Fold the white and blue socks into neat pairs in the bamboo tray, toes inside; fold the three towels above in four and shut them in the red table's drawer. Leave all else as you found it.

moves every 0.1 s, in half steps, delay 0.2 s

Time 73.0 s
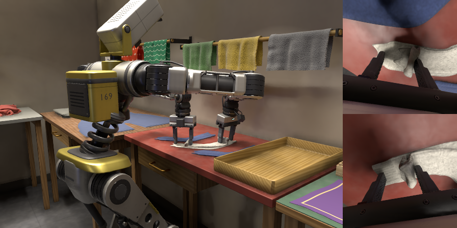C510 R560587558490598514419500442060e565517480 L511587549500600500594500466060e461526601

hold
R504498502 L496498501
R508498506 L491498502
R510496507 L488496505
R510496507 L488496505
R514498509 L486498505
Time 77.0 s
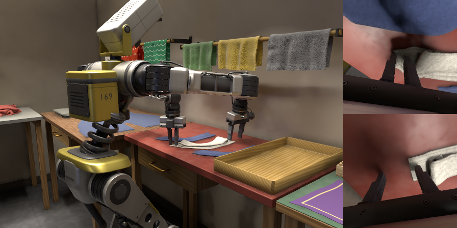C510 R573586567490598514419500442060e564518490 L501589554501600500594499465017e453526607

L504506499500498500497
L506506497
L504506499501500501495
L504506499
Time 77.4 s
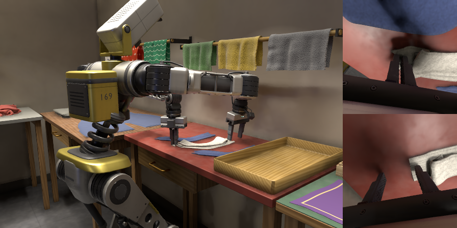C510 R573586567490598514419500442060e564518490 L502589553501600500594499466005e453526607

L504506499
hold
hold
hold
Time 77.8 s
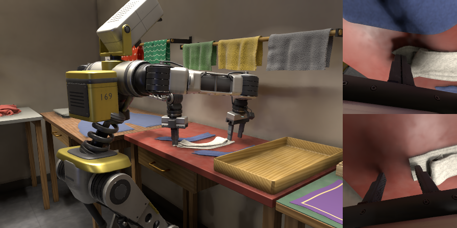C510 R573586567490598514419500442060e564518490 L502589553500600500594500466001e454526606

L503496500
L503486500
L504478499
L504474499
L509474498500498500500
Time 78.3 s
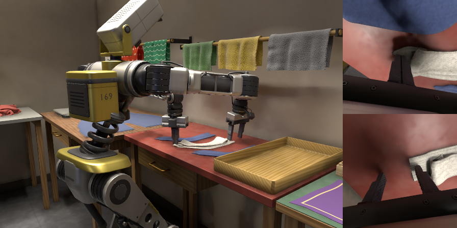C510 R573586567489598514419500442060e564518490 L503587553500600500594500466001e455525606

L512472495500496500500
L514470495500496500500
L514472495500496500500
L509484498
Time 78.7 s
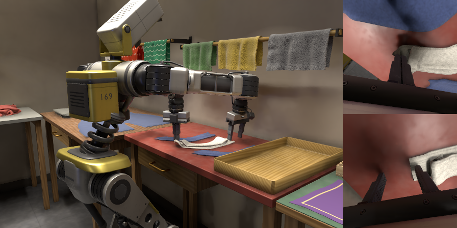C510 R573586567490598514419500442060e564518490 L505581552500600500595500467000e457522605

hold
hold
hold
hold
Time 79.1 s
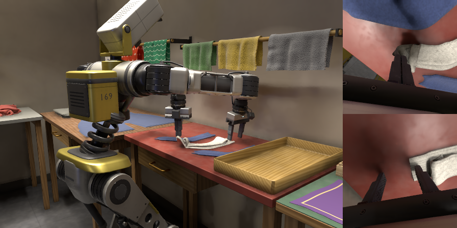C510 R573586567490598514419500442060e564518490 L506578552500600500595500469001e458521605

hold
hold
hold
hold
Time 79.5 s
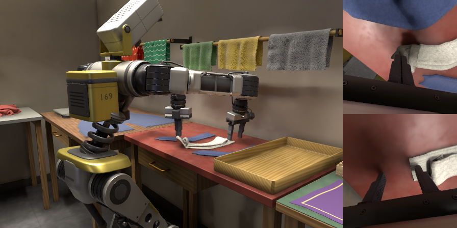C510 R573586567490598514419500442060e564518490 L506578552500600500595500469000e458521605

hold
hold
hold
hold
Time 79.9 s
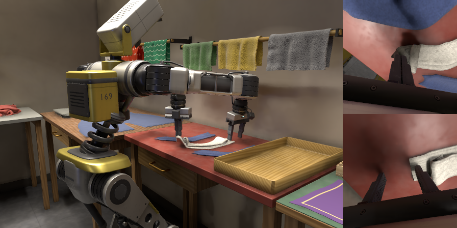C510 R573586567490598514419500442060e564518490 L506578552500600500595500469001e458521605

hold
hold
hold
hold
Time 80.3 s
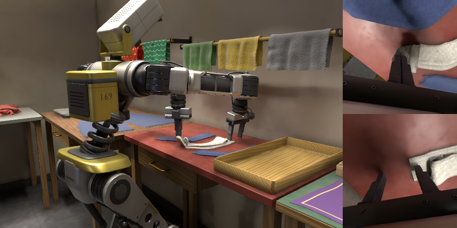C510 R573586567490598514419500442060e564518490 L506578552500600500595500469001e458521605

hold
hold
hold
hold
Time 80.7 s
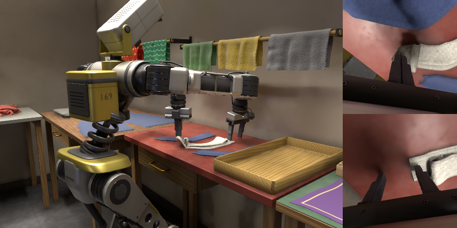C510 R573586567490598514419500442060e564518490 L506578552500600500595500469000e458521605

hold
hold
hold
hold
